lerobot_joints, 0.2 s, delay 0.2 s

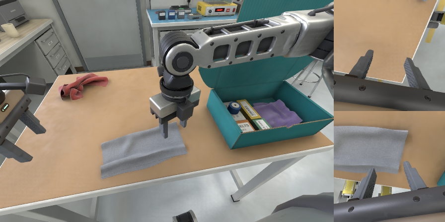R joints 100 40 -98 123 96 -84 65, 342 -114 75, -2 0 -100, 31 -95 -1, 55. L joints 114 57 -108 121 102 -86 -35, 372 217 113, 0 0 -100, -99 11 0, 63. Torso joints 318. Base. Head -17 46. Camera 117 -24 392, 67 -21 -72, -30 -96 0
{"right_j1.pos": 100.1, "right_j2.pos": 39.7, "right_j3.pos": -98.3, "right_j4.pos": 123.1, "right_j5.pos": 96.4, "right_j6.pos": -84.2, "right_j7.pos": 64.6, "right_grip.pos": 50, "left_j1.pos": 114.1, "left_j2.pos": 56.7, "left_j3.pos": -107.9, "left_j4.pos": 120.6, "left_j5.pos": 102.4, "left_j6.pos": -85.6, "left_j7.pos": -35.2, "left_grip.pos": 57, "t1.pos": 317.9, "forward.pos": 0.0, "left.pos": 0.0, "turn_left.pos": 0.0, "pan.pos": -17.2, "tilt.pos": 45.9}

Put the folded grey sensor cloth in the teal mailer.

{"right_j1.pos": 98.2, "right_j2.pos": 26.0, "right_j3.pos": -99.1, "right_j4.pos": 116.1, "right_j5.pos": 94.6, "right_j6.pos": -81.9, "right_j7.pos": 84.1, "right_grip.pos": 63, "left_j1.pos": 113.9, "left_j2.pos": 56.7, "left_j3.pos": -108.0, "left_j4.pos": 120.7, "left_j5.pos": 102.1, "left_j6.pos": -85.4, "left_j7.pos": -35.2, "left_grip.pos": 57, "t1.pos": 319.5, "forward.pos": -0.1, "left.pos": 0.0, "turn_left.pos": 0.0, "pan.pos": -17.1, "tilt.pos": 45.9}
